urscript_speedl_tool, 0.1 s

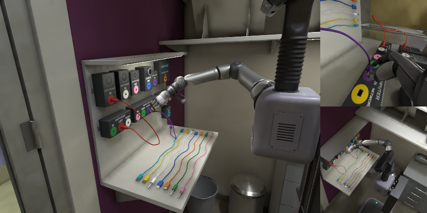R -48 311 947, -67 69 25, -38 -3 -92, 5, tips 13 27 105, 13 51 105, 6 38 53, -9 36 47. Base. Camera 534, -1 30 96, 100 4 0

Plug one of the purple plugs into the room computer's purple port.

speedl(in_tool([-0.009, -0.008, 0.006, 0.23, 0.04, -0.42]), a=5)
rq_move(255)
set_thumb([0.000, 0.000, 0.000])
set_index([0.000, 0.000, 0.000])
set_middle([0.000, 0.000, 0.000])
set_ring([0.000, 0.000, 0.000])
set_base([0.000, 0.000, 0.00])
